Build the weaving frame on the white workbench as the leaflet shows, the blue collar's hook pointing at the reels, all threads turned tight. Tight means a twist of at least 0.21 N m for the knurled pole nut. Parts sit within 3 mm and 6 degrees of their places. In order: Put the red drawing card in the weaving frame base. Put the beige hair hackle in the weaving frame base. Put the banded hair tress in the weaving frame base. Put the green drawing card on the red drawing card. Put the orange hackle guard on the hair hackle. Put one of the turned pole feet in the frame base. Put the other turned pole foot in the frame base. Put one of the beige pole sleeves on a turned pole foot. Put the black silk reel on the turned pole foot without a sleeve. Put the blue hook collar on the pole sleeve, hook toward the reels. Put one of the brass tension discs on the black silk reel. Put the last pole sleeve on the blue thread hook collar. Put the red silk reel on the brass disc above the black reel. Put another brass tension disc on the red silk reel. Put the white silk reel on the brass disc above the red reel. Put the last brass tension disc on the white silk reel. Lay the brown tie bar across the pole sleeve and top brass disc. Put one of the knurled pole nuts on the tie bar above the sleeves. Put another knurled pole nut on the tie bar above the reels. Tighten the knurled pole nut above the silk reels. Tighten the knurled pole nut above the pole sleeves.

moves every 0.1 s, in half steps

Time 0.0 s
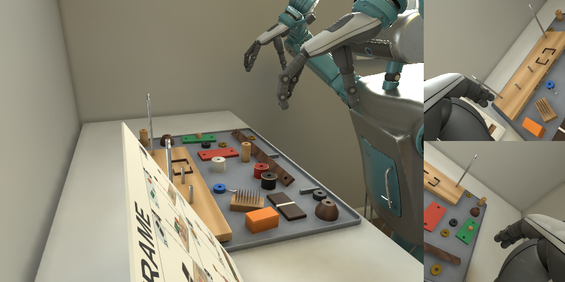C522 R543536503500600500400500498096t515488623i521606624m504606625e584522566 L544531378500600500600500502096t515512623i521394624m504394625e599530332

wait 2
R500502500 L500502500
Re503494503 Le506494497
Re507490505 Le510490496
R500500500e508486506 L500500500e513486494
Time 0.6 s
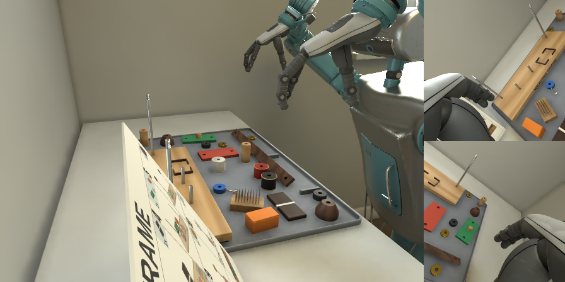C522 R543536503500600500400500498096t515488623i521606624m504606625e585521566 L544531378500600500600500502096t515512623i521394624m504394625e600529332

Re508486506 Le513488494
Re511482506 Le516484494
Re512482508 Le517482492
Re512478508 Le520478493
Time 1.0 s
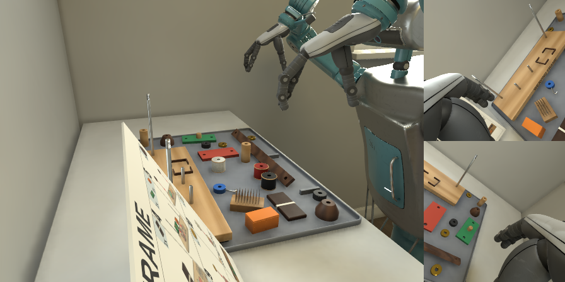C522 R543536503500600500400500498096t515488623i521606624m504606625e587517568 L544531378500600500600500502096t515512623i521394624m504394625e603526330

Re514476509 L500502500e522476491
R500502500e515474508 Le522474491
Re515474508 Le523472493
Re514474506 Le522472494
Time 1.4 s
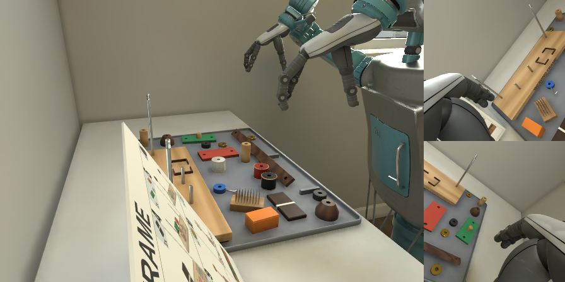C522 R543536503500600500400500498096t515488623i521606624m504606625e590512569 L544531378500600500600500502096t515512623i521394624m504394625e608520329

Re514474506 Le520472495
Re512474505 Le517474495
Re512474505 Le520472495
Re511474503 Le519472497
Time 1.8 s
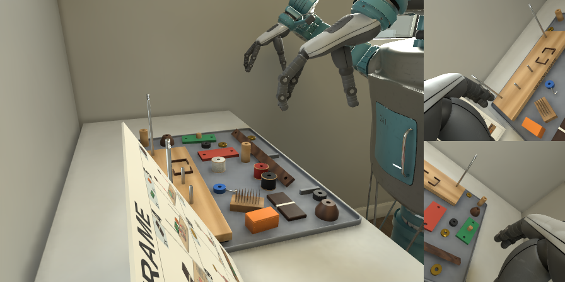C522 R543536503500600500400500498096t515488623i521606624m504606625e593506570 L544531378500600500600500501096t515512623i521394624m504394625e612514328

Re511476503 Le516472497
Re511474503 L500500500e516472497
Re511472503 Le516470497
Re510472502 Le516468497
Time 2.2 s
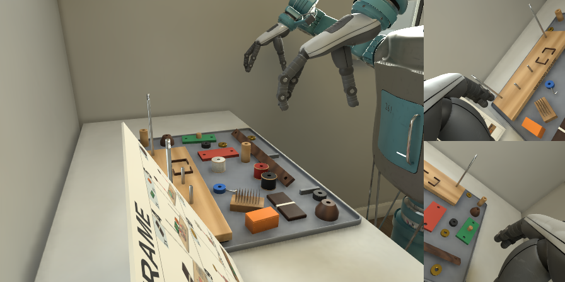C522 R543536503500600500400500498096t515488623i521606624m504606625e595501571 L544531378500600500600500502096t515512623i521394624m504394625e615508327

R500498500e510476502 L500500500e514472498
Re507482502 L500498500e510480499
R500500500e504488502 Le507486499
Re504490502
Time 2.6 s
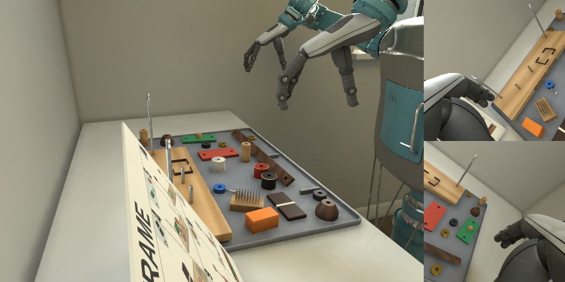C522 R543536503500600500400500498096t515488623i521606624m504606625e596497571 L544531378500600500600500502096t515512623i521394624m504394625e617504327

hold
hold
hold
hold
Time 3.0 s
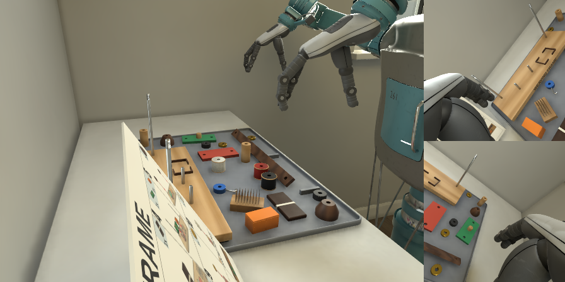C522 R543536503500600500400500498096t515488623i521606624m504606625e596496571 L544531378500600500600500502096t515512623i521394624m504394625e617503327

hold
R500498500
hold
B503500503
B513502512
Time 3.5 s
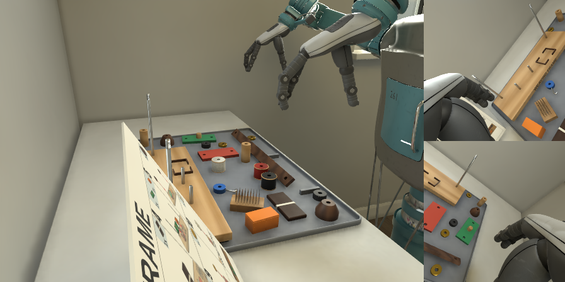C522 R543536503500600500400500498096t515488623i521606624m504606625e596496571 L544531377500600500600500502096t515512623i521394624m504394625e617503327

B528505525
B542507538
B551509548
B556511552
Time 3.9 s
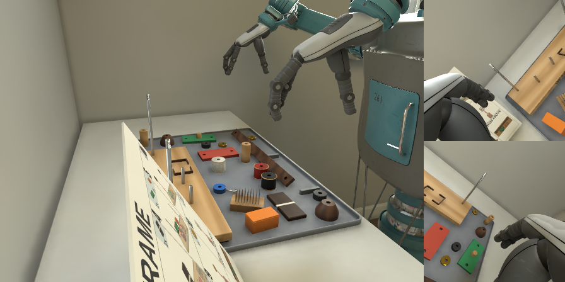C522 R522536486500600500401500488096t515488623i521606624m504606625e568496559 L537531362500600500599500512096t515512623i521394624m504394625e615503319

B556511552
B551509547
B541507539
B528505526
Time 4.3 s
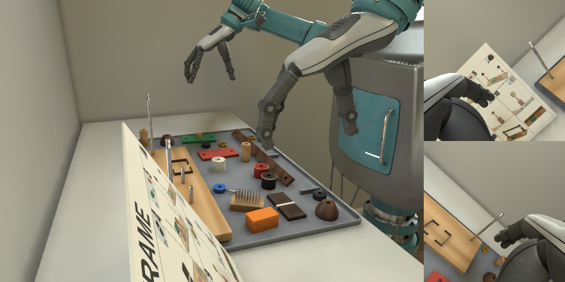C522 R497536459500600500404501474096t515488623i521606624m504606625e532496539 L529531338500600500596500526096t515512623i521394624m504394625e613503307

B512502512
hold
hold
hold
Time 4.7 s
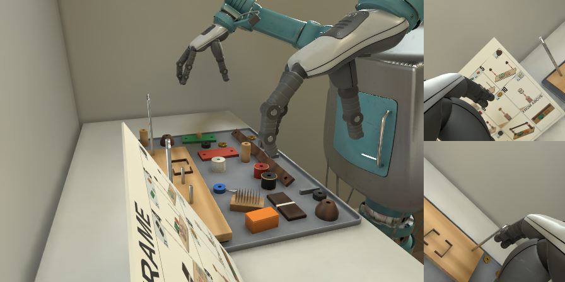C522 R495536456500600500404500472096t515488623i521606624m504606625e528496535 L530531335500600500596500528096t515512623i521394624m504394625e613503306

hold
hold
hold
hold
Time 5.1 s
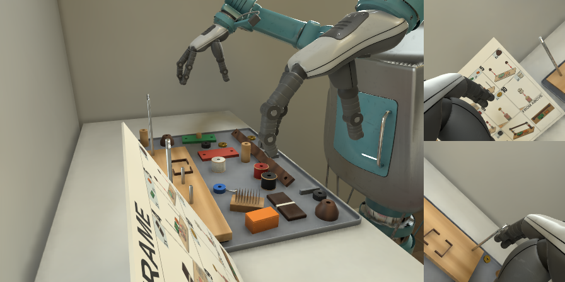C522 R495536456500600500404500472096t515488623i521606624m504606625e528496535 L529531335500600500596500528096t515512623i521394624m504394625e613503306

hold
R503504506500492500500t500504501i500496501m500496500
R504508513500482500500t500510501i500490501m500490500
R505516517500474500500t500511501i500488501m500488500
